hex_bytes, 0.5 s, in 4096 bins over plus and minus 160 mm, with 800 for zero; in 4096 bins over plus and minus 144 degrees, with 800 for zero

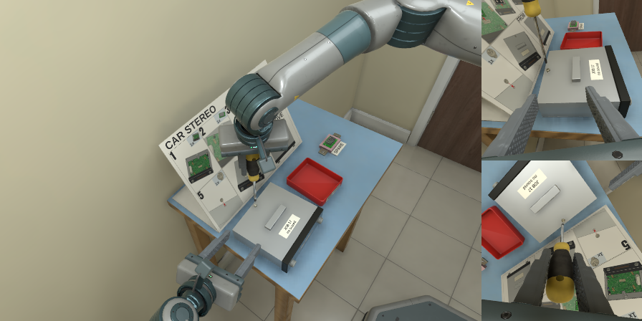R -12 591 469, -3 97 25, -100 -1 -9, 32. L -49 712 342, 41 47 78, 88 0 -47, 70. Base. Camera 815, -5 77 64, 100 7 0

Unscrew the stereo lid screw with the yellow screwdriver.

7E48427FD8D47ECB11D27800800800800800800739800800800
